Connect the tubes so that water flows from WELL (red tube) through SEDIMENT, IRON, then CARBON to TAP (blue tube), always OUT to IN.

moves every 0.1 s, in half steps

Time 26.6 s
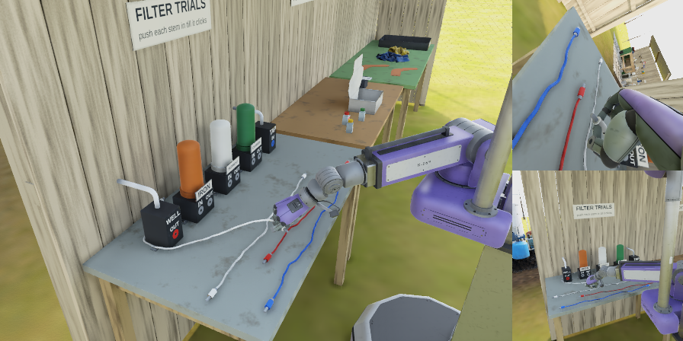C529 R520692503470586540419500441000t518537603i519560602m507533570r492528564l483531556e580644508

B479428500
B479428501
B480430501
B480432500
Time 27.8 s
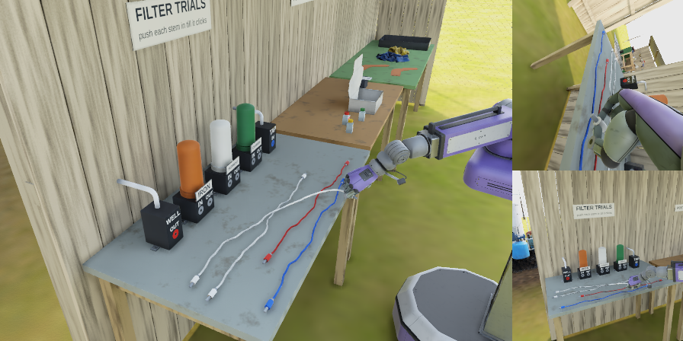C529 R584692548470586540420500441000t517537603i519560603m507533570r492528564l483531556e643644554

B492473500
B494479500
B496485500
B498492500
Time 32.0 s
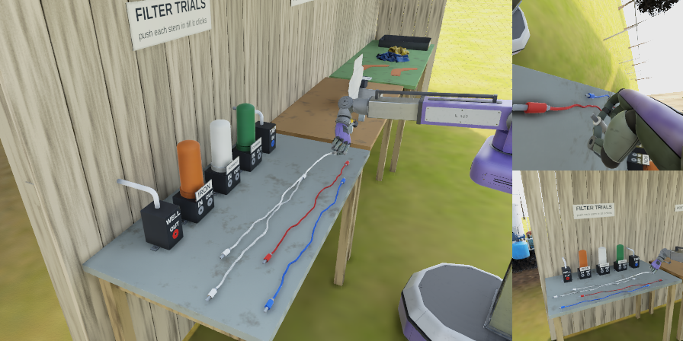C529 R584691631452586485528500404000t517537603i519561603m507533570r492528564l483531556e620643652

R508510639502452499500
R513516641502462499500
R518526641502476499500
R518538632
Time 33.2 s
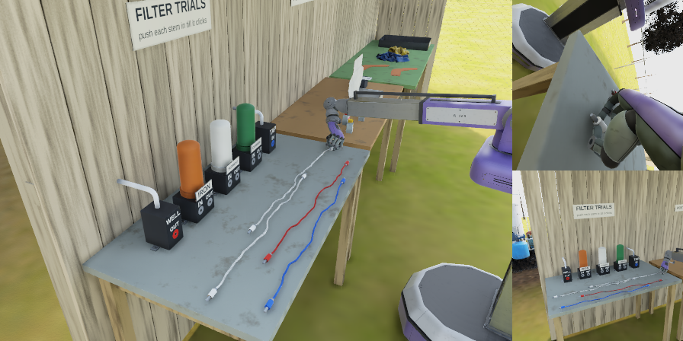C529 R589708675458587473553500415000t517537603i519561603m507533570r492528564l483531556e612659695

hold
Rt504517488i503485492
Rt501500500i500500499r500500499
Rt500499500i500501500r500500499
Rr499500500
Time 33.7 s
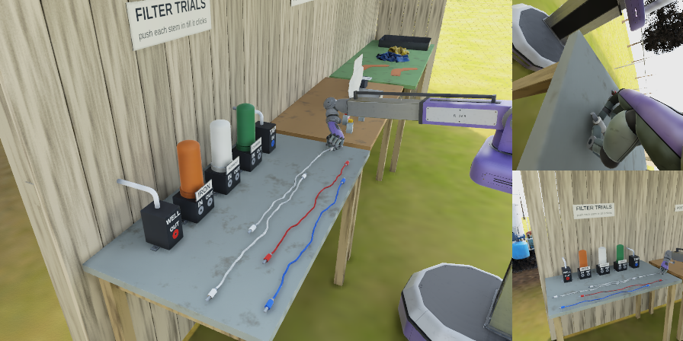C529 R589708675458587473553500415000t518536604i518563604m507533570r492528564l483531556e612659695

Rt499499499i500500499r499500500
Rt499499499r500500499
Rt500495499i500504500m500500501r500500501l500500501
Rt499490500i499507501m500502505r500501505l500500506
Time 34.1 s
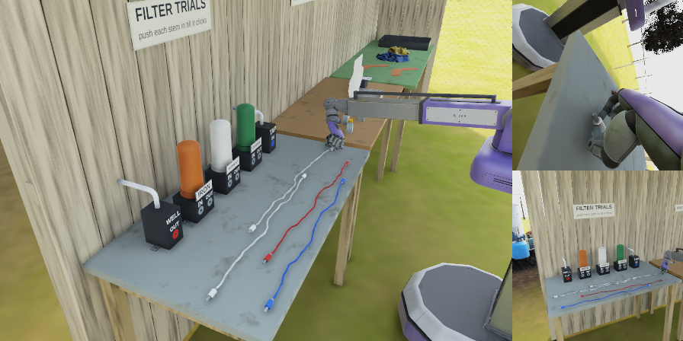C529 R589708675458587473553500415000t517534603i518564603m507533570r492528564l483531556e612659695

Rt500491501i499507502m500501510r500501506l500500509
Rt500496501i499502502m500502509l500501510
R502488499t500498501i499502501m499502508r499502508l500501505
R502468499t500498500m499502507l500501504
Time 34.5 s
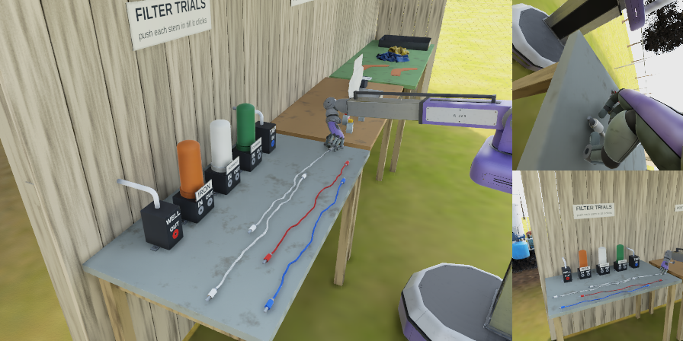C529 R589708675458587473553500415011t517526604i517570605m507535580r492530572l482532566e612658695

R502442499m500501503r499501504
R503424501m500501503r500501502l500500504
R503424501m500501502
R502438499r500500501
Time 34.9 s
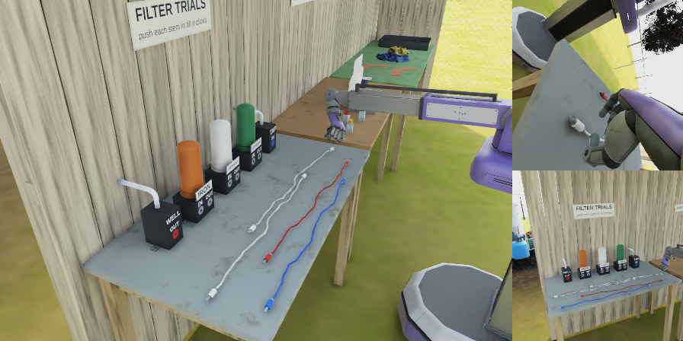C529 R589696675458587473553500415015t517524604i517572605m506536585r491531577l482532569e612648694

R502458499m500500502
Rl500501501
hold
hold
hold
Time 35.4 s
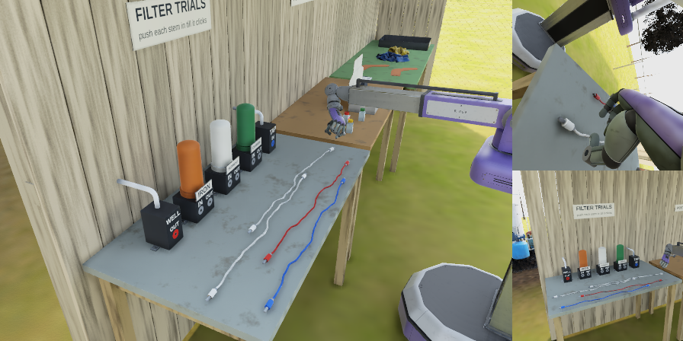C529 R589691675458587473553500415015t517524604i517572605m506536587r491531578l482532570e612643694

B501505500
B502514500
B504525500
R498498496 B506535500
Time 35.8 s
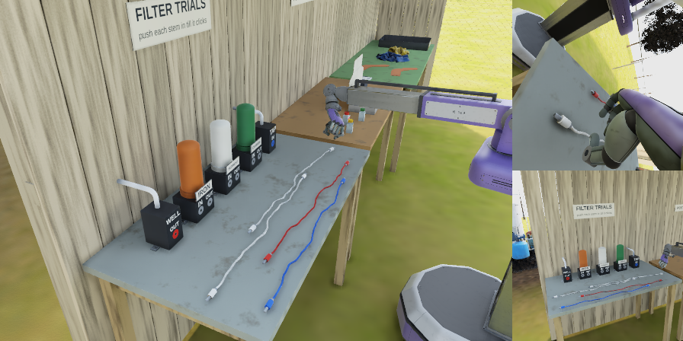C529 R585691672458586473553500415015t517524604i517572605m506536587r491531578l481532570e608643691

B507543500
B508550500
B509557500
B510564500
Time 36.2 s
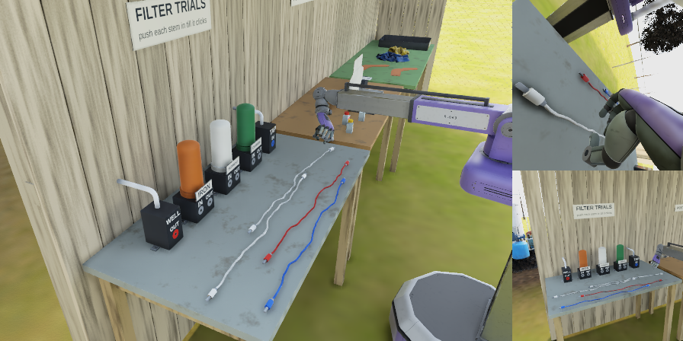C529 R570691658458586473553500415015t517524604i517572605m506536587r491531578l481532570e593643677

B511567500
B512569500
B512570500
B511570500
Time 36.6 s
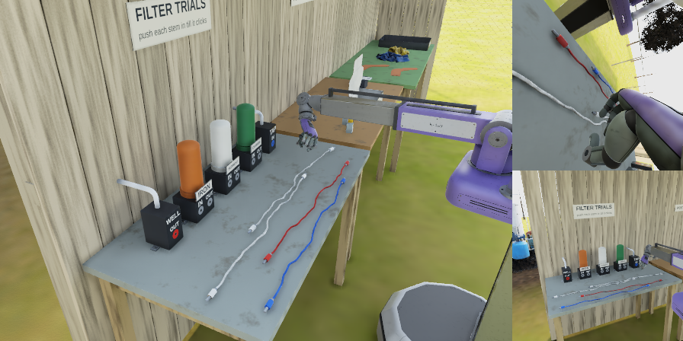C529 R548691638458587473553500415015t517524604i517572605m506536587r491531578l481532570e571643657

B511567500
B510562500
B509558500
B508550500
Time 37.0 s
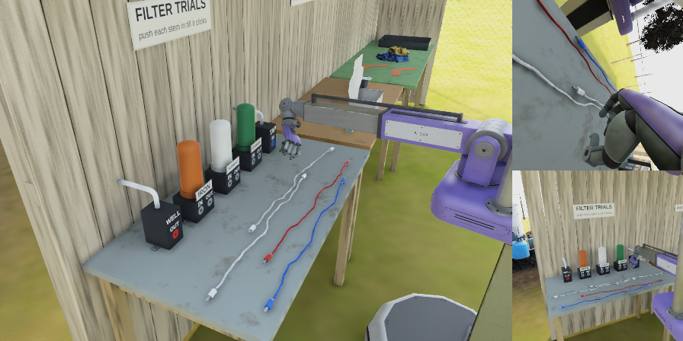C529 R528691620458587473553500415015t517524604i517572605m506536587r491531578l481532570e552643639

B507542500
B505533500
B504524500
B502513500
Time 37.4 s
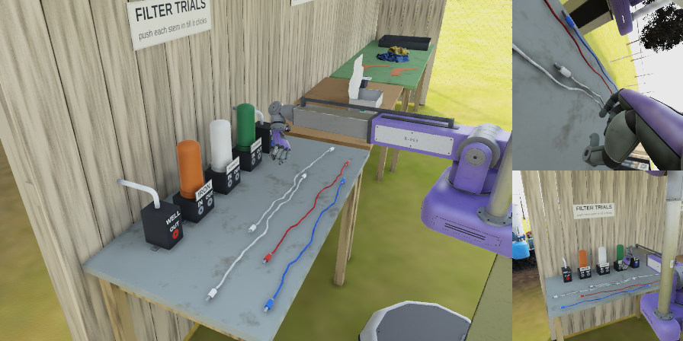C529 R517691609458587473553500415015t517524604i517572605m506536587r491531578l481532570e541643629

hold
hold
hold
hold
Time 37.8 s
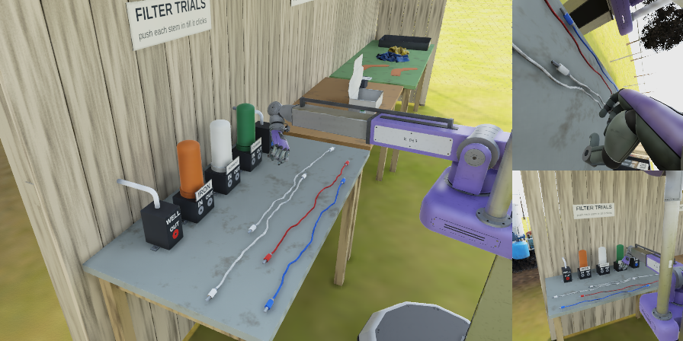C529 R517690609458587473553500415015t517524604i517572605m506536587r491531578l481532570e540643628

R509498504502506499500
R516496510501514497500
R522496512503524496500
R517498512503528496500
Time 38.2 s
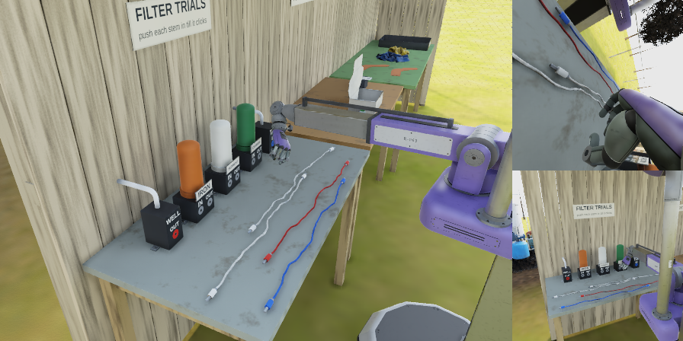C529 R519690611457587477546500411015t517524604i517572605m506536587r491531578l481532570e544643629

R515498508503532496500
R513498507502534495500
R514496506501536493500
R515496508501538493500
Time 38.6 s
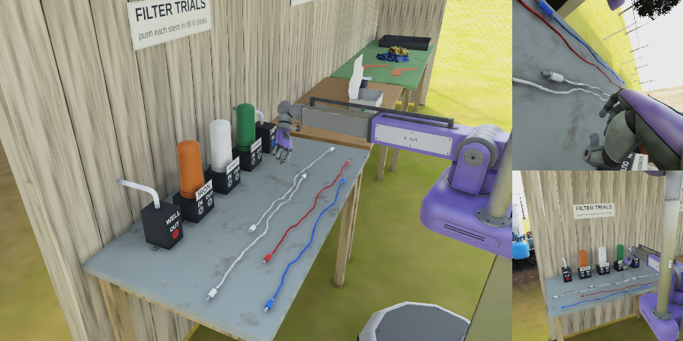C529 R521691612457589488526500403015t517524604i517572605m506536587r491531578l481532570e551642628

R516496510501540493500
R515498508503542492500
R517498507503546492500
R517498507501548493500
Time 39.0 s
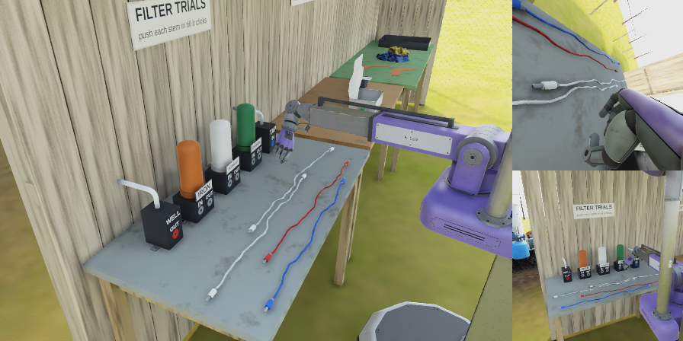C529 R524691615460592501499500400015t517524604i517572605m506536587r491531578l481532570e559641625

R520496508498552492500
R521498510497554490500
R522498512497556490500
R522498512497556490500
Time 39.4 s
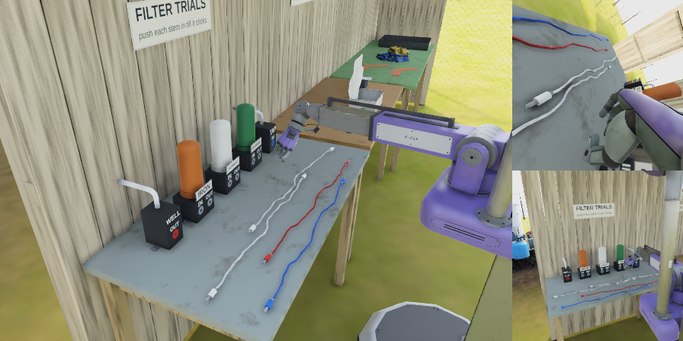C529 R527691617469594512464500407015t517524604i517572605m506536587r491531578l481532570e568640621

R523496511495558491500
R525496510494558492500
R526498511494560492500
R526498511494560492500
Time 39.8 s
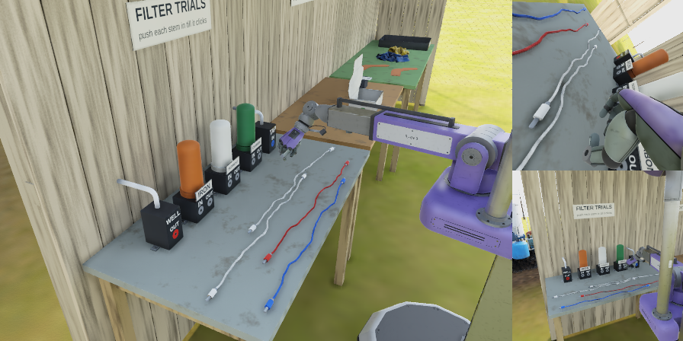C529 R532691619480596518432500427015t517524604i517572605m506536587r491531578l481532570e576640616

R529498512492560493500
R529498512491558496500
R530498511491558496500
R530498511491558496500
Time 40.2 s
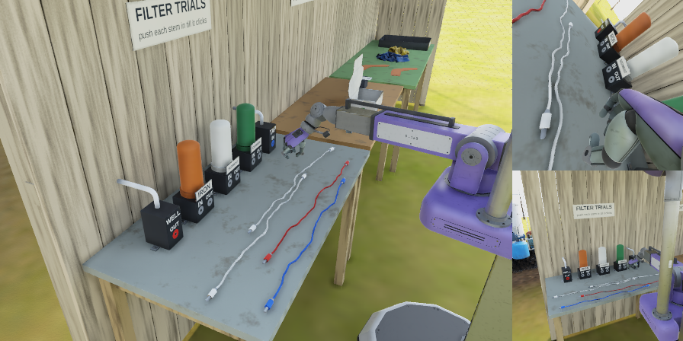C529 R537691622492598518409500458015t517524604i517572605m506536587r491531578l481532570e583639610

R530498511489558496500
R531498513490560498500
R533498512490560498500
R532498511489560501500
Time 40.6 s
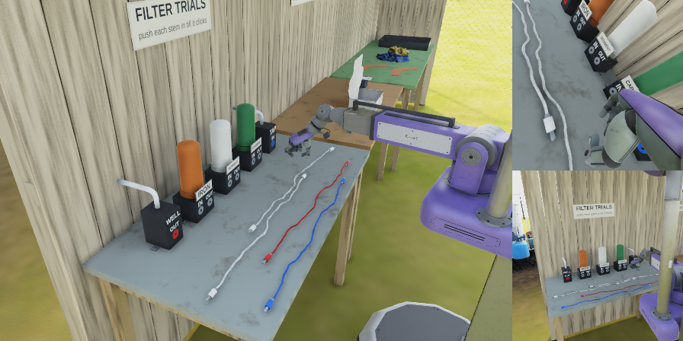C529 R543691624500599512400500497015t517524604i517572605m506536587r491531578l481532570e589639605

R532498511489558501500
R534498510490558503500
R535498511490558503500
R534498510491560505500
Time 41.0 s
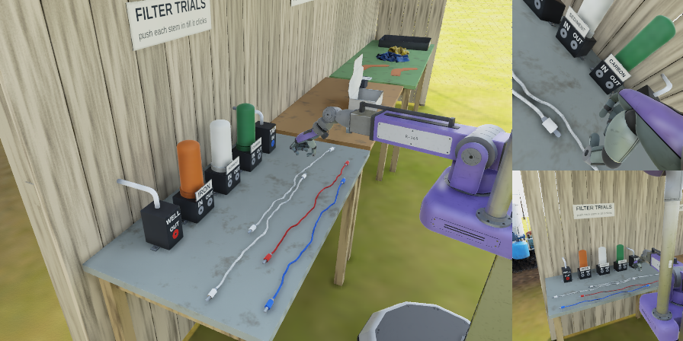C529 R549691626501600505406500534015t517524604i517572605m506536587r491531578l481532570e594639600

R535498511491560505500
R534498510491560505500
R536500509490558507500
R536500509493560508500
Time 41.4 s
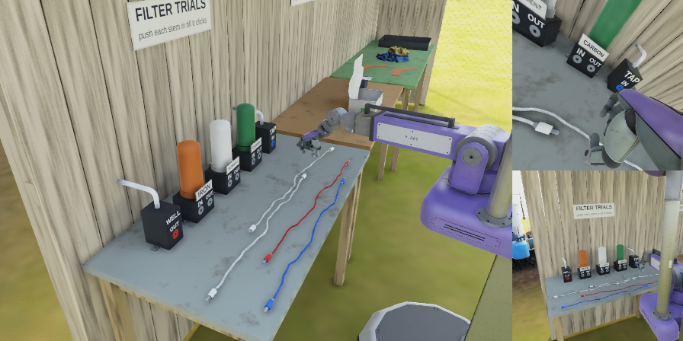C529 R555691627499600499423500564015t517524604i517572605m506536587r491531578l481532570e598639595

R536500509493560508500
R536498509493560508500
R533500508494558510500
R533500508496558511500
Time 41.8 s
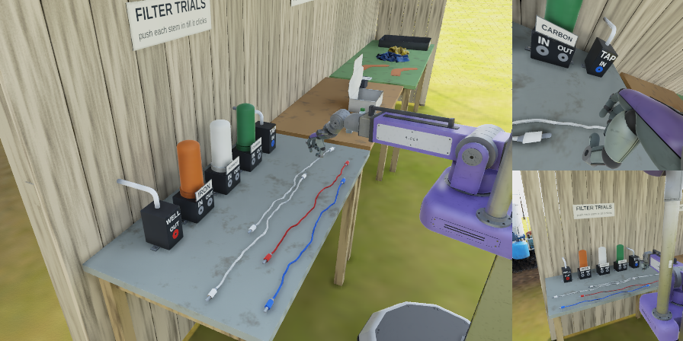C529 R562691629491599495457500591015t517524604i517572605m506536587r491531578l481532570e600639591

R535500507498560510500
R535500507498560510500
R535500507498560510500
R535502507499560512500
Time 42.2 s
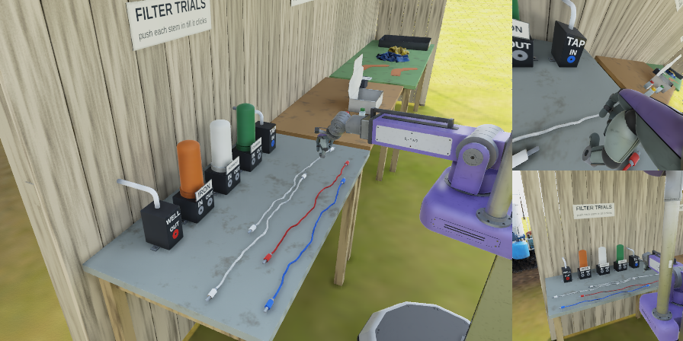C529 R568691631483598499495500600015t517524604i517572605m506536587r491531578l481532570e600640587

R534502505501560511500
R534502505503560510500
R532502506503560510500
R532502506505560509500
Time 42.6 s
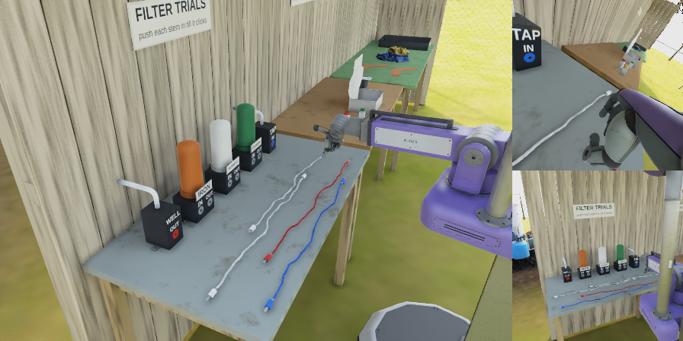C529 R574692632477597508534500594015t517524604i517572605m506536587r491531578l481532570e599641584

R530502505505558509500
R530502505506560508500
R530502505506560508500
R529502503508558507500
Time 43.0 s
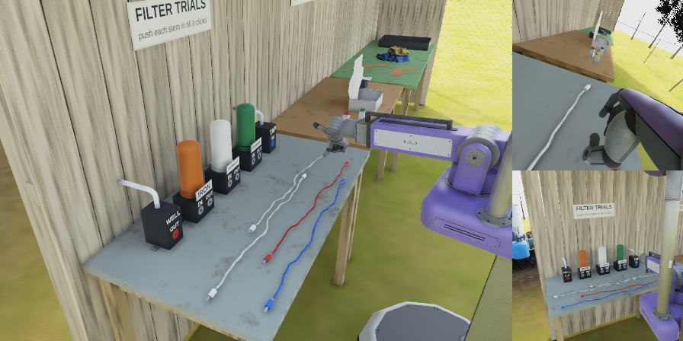C529 R580692634477595521567500574015t517524604i517572605m506536587r491531578l481532570e595643584

R526502503508556507500
R524502503508554507500
R522502504507552505500
R522504504508550503500
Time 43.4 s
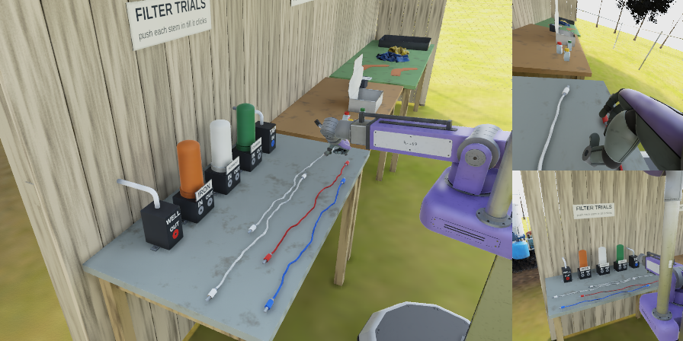C529 R584692635482592534589500546015t517524604i517572605m506536587r491531578l481532570e590644586

R520504503508548503500
R520504503508544503500
R520502503507542501500
R520504503507540501500
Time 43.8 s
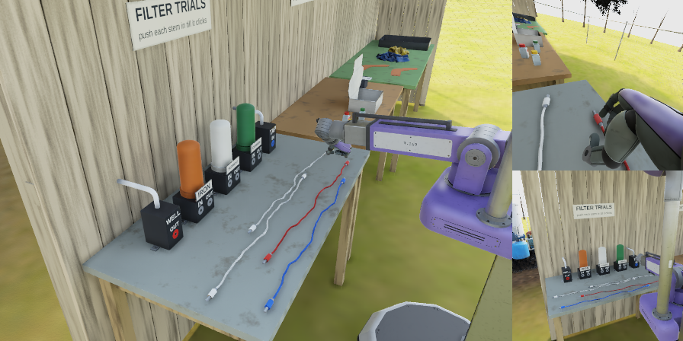C529 R588693636492590543598500517015t517524604i517572605m506536587r491531578l481532570e585646590

R520504503507538501500
R520504503506536499500
R520504503504532500500
R520506503504530500500
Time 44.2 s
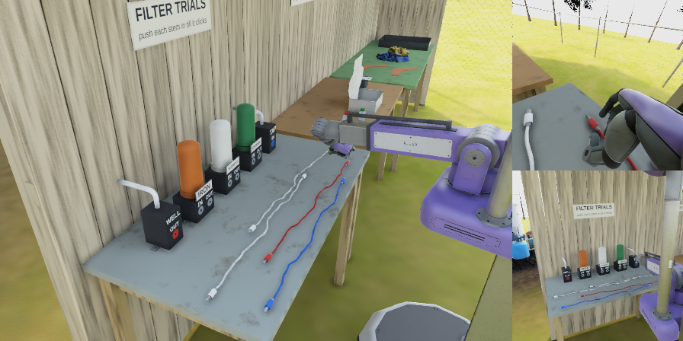C529 R592694636503588548600500493015t517524604i517572605m506536587r491531578l481532570e582648595

R521512503504522500500
R519516502502514499500
R514512502500506500500
R507506501
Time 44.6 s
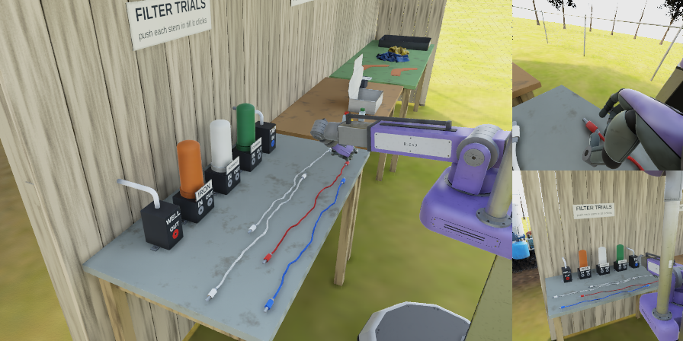C529 R596697637509587548598500482015t517524604i517572605m506536587r491531578l481532570e582651598

hold
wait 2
R503500501
R505504502
R508508503500502500500
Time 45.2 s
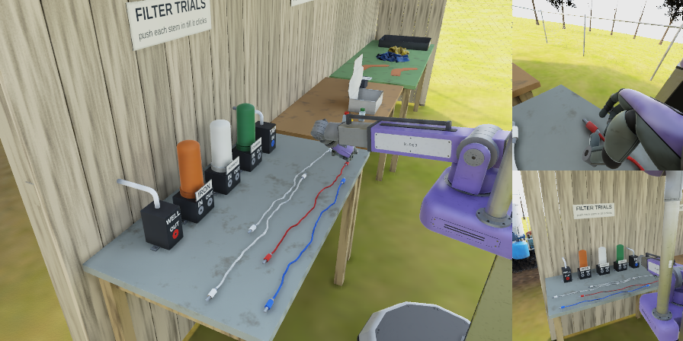C529 R596697637509587548598500482015t517524604i517572605m506536587r491531578l481532570e583651598

R508508503
R508508503
R509508504
R509510504
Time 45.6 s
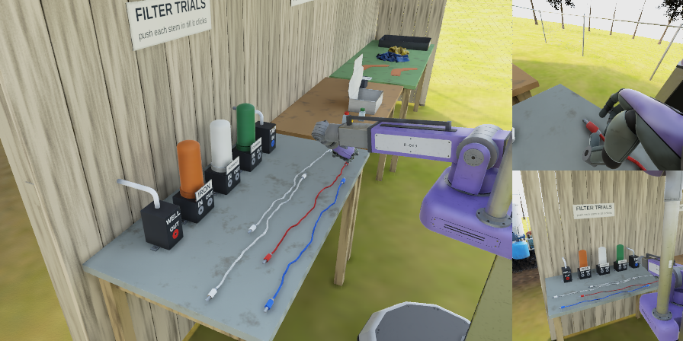C529 R597699638509587548598500482015t517524604i517572605m506536587r491531578l481532570e584653599

R509510504
R508510503
R508510503
R507510501
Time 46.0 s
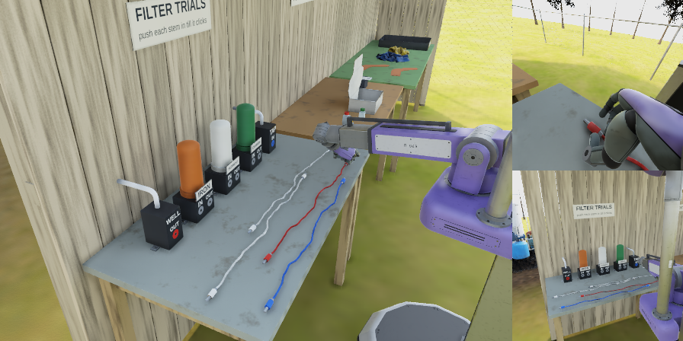C529 R599701638509587548598500481015t517524604i517572605m506536587r491531578l481532570e585655600

R505510502
R503512501
R503512501
R503512501
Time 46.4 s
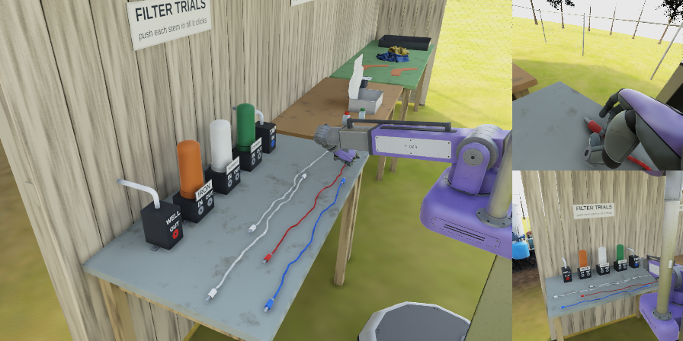C529 R599704639509587548598500481015t517524604i517572605m506536587r491531578l481532570e585657600

R504512500
R504512500
R504512500
R503510501
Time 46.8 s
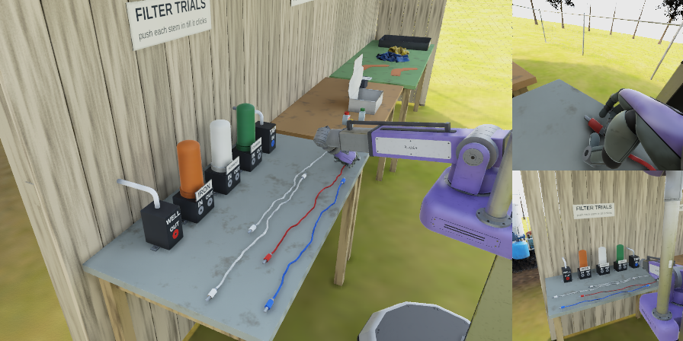C529 R600706639509587548598500481015t517524604i517572605m506536587r491531578l481532570e585659600

R503510501
R503512501
R503512501
R503512501
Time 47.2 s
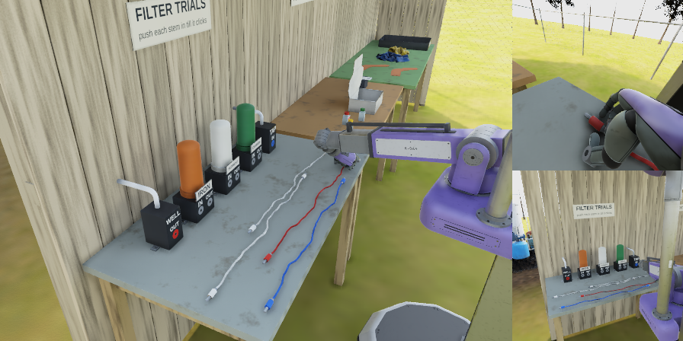C529 R600709639509587548598500481015t517524604i517572605m506536587r491531578l481532570e586661600

R503512501
R503512501
R500498500i500501500
R500496500
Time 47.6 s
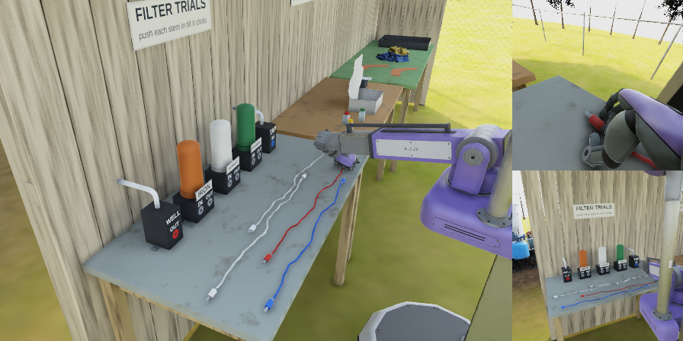C529 R600710639509587548598500482015t517524604i517571604m506536587r491531578l481532570e586662600

Ri499502501
hold
Ri500500501
hold
Rt500501500i500498500
R502502499t500502500i500497499r500500499l501500500
R502504499t501508498i501492497m500499497r500499497l501499498
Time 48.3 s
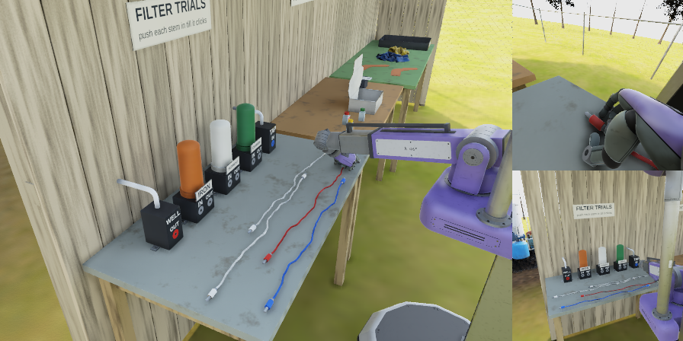C529 R600710639509587548598500481014t517524604i517571605m506536587r491531578l482532570e586661600

Rt502518493i504482491m500498496r500499496l501499496
R501502502t504527487i506475483m500498496r500499496l502499496
Rt504528485i506476482m500498496r500499496l502500496
Rt503523488i503482489m500498496r500499496l502500496
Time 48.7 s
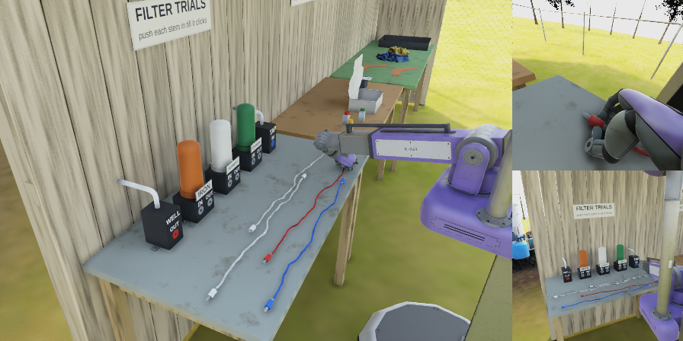C529 R600710639509587548598500482000t518534602i520558599m506534582r491530574l483531566e586662600

Rt503520489i503487495m500499496r500499496l501499496
R502500499t502515490i502489496m500499496r500499496l501499496
Ri502488494m500499496r500499496l500499496
Rt502518487i503484490m500499496r500499496l500500496
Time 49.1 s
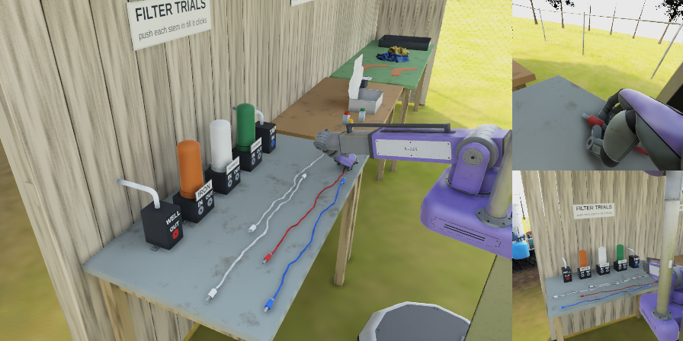C529 R600710639509587548598500481000t518536603i520560602m507532577r492529570l484530560e586662600

Rt503520485i503481487m500499496r500499496
Rt503522483i501480485m500499496r500500496
Rt503524480i503478482m500500497r500500496l500501499
Rt503525479i505477481m500500498
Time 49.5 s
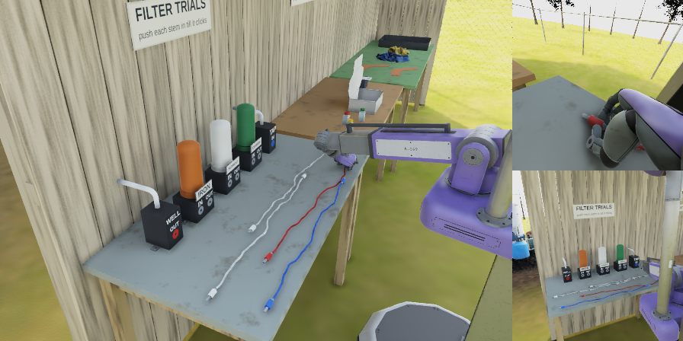C529 R600710639509587548598500481000t519537603i519560602m507531572r492528566l483531557e586662600

R500500500m500501498r500500497
R497490499
R493474499
R475458495502494499500
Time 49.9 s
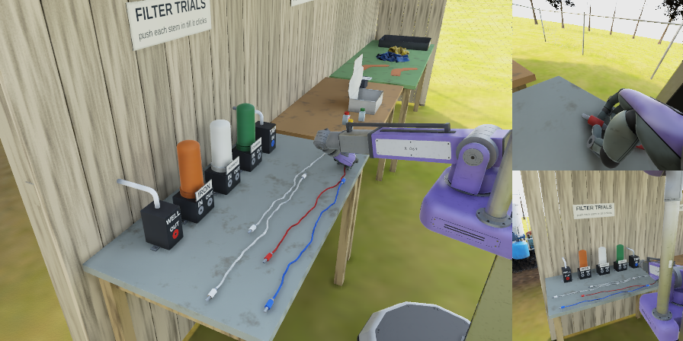C529 R600709639509587548598500481000t518537604i519560602m507532571r492528565l483531556e585660600

R453448488502488499500
R431448479500474500500
R418454474498464501500
R407464471498454501500
